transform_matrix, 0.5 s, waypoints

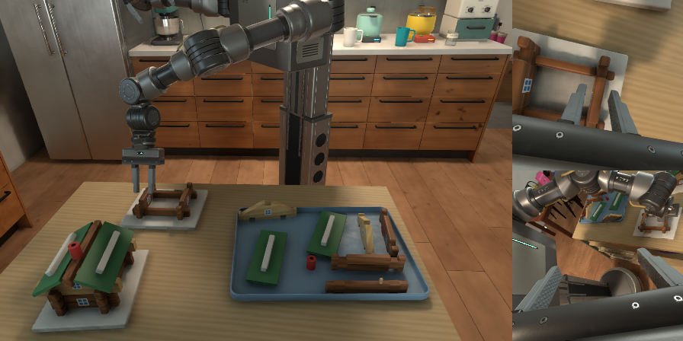R 420 -161 521, -15 79 -59, 92 -11 -38, 110. L 653 142 79, 28 33 -90, 76 -65 1, 33. Base. Camera 877 1036 639, -50 -70 -51, -81 58 -2
right matrix: 0.367 0.918 -0.151 0.420 0.600 -0.110 0.792 -0.161 0.711 -0.381 -0.591 0.521; gripper: 0.110
left matrix: 0.581 0.763 0.284 0.653 0.689 -0.647 0.326 0.142 0.433 0.006 -0.902 0.079; gripper: 0.033
base: 0.000 0.000 0.000

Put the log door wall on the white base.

right matrix: 0.367 0.918 -0.151 0.419 0.601 -0.110 0.792 -0.160 0.710 -0.381 -0.592 0.522
left matrix: 0.611 0.747 0.261 0.511 0.686 -0.664 0.297 0.291 0.395 -0.003 -0.919 0.101; gripper: 0.030
